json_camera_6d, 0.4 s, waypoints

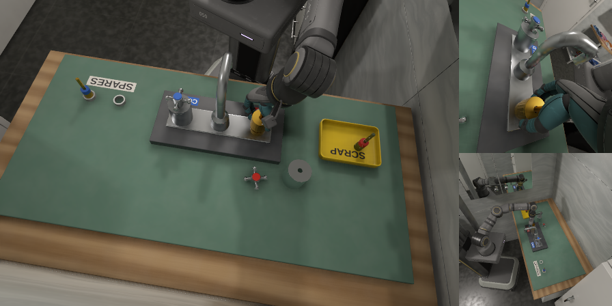R 72 -76 617, 11 57 82, -61 -61 51, 42, tips 14 12 104, 20 66 105, 5 67 106. Base. Camera 616, 5 -39 -92
{"arm": {"position": [0.072, -0.076, 0.617], "rotation": [-0.784, 0.555, -0.278, -0.611, -0.608, 0.508], "gripper": 0.042, "thumb": [0.014, 0.012, 0.104], "index": [0.020, 0.066, 0.105], "middle": [0.005, 0.067, 0.106]}, "base": [0.000, 0.000, 0.000]}

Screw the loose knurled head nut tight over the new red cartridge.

{"arm": {"position": [0.072, -0.076, 0.616], "rotation": [0.076, 0.921, -0.383, -0.971, 0.156, 0.183], "gripper": 0.052, "thumb": [0.013, 0.007, 0.105], "index": [0.020, 0.072, 0.105], "middle": [0.005, 0.072, 0.106]}, "base": [0.000, 0.000, 0.000]}
